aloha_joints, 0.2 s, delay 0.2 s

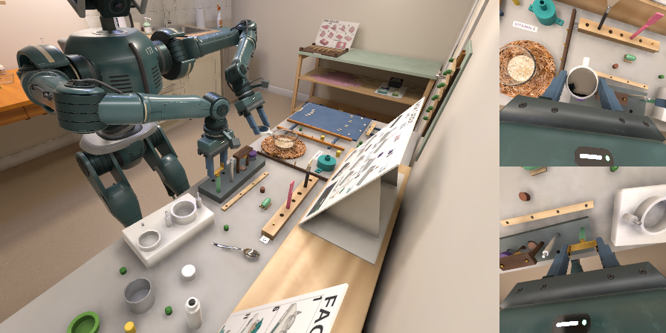R joints 97 13 -104 90 -83 78 -104, 446 -1 120, -1 0 -100, -1 -100 0, 49. L joints 117 62 -125 132 -124 63 -100, 453 243 167, 57 1 -82, 1 -100 0, 58. Torso joints 363. Base. Camera 882 -489 605, -44 68 -59, 82 57 4
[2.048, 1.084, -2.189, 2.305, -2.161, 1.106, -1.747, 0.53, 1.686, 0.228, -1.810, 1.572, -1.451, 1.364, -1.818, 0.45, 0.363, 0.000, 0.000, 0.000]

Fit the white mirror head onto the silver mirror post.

[2.047, 1.083, -2.189, 2.302, -2.160, 1.105, -1.747, 0.44, 1.672, 0.225, -1.818, 1.567, -1.462, 1.352, -1.819, 0.36, 0.363, 0.000, 0.000, 0.000]
